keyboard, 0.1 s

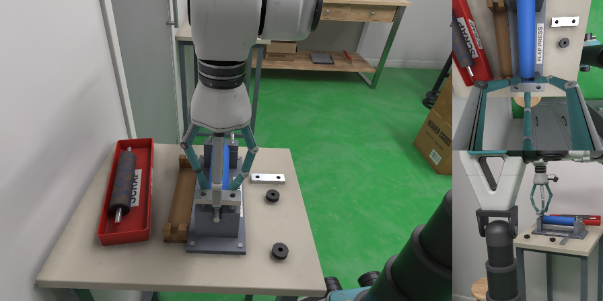R -1 351 344, 0 100 0, 85 0 -53, 33, tips 0 -25 200, 22 12 200, -17 10 201. Camera 468, 2 60 80, 100 -3 0

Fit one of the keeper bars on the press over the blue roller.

> f3 x15
